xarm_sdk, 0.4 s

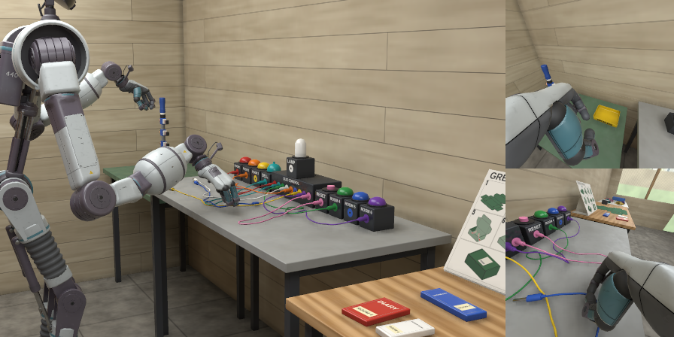R 602 -331 21, 38 5 -93, 2 -100 -4, 0, tips 26 45 133, 28 62 135, 9 56 78. L 595 554 302, 30 -36 -88, -76 -64 0, 10, tips 24 -37 133, 26 -80 135, 9 -54 93. Base. Camera -360 -2345 553, 45 87 -17, 89 -46 -1
right.set_servo_cartesian([602.3, -330.9, 20.8, -177.4, -22.1, -0.1])
right.set_gripper_position(0)
right.move_thumb(25.8, 45.1, 133.3)
right.move_index(28.2, 62.1, 135.4)
right.move_middle(8.7, 56.1, 78.2)
left.set_servo_cartesian([594.6, 554.2, 301.9, -180.0, -28.0, -49.9])
left.set_gripper_position(70)
left.move_thumb(24.2, -36.8, 133.4)
left.move_index(26.0, -79.8, 135.1)
left.move_middle(8.7, -54.2, 92.8)
base.move(0.0, 0.0, 0.0)

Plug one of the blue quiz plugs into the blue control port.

right.set_servo_cartesian([560.3, -343.0, 0.3, -177.4, -22.2, 3.8])
right.move_thumb(25.4, 54.2, 129.0)
right.move_index(30.2, 53.3, 129.3)
right.move_middle(8.7, 55.5, 78.5)
left.set_servo_cartesian([594.4, 554.0, 301.3, -180.0, -27.8, -49.8])
left.move_thumb(24.1, -36.1, 133.4)
left.move_index(25.9, -80.4, 135.4)
left.move_middle(8.0, -54.7, 92.5)
base.move(-0.1, 0.0, 0.0)
